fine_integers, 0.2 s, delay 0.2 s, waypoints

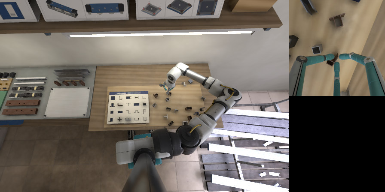R 455 -285 924, 1 -2 -100, 93 -36 1, 15, tips 0 -15 199, 12 7 199, -12 7 199. Base. Camera 32 -17 1976, 36 -5 -93, -14 -99 0
45478,-28500,92404,25737,17703,-42,1543,0,-1471,19880,1156,686,19879,-1219,726,19905,0,0,0

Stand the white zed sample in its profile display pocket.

50173,-40180,92460,28876,12157,21,1724,0,-1561,19886,1274,734,19908,-1319,801,19943,22,-52,0
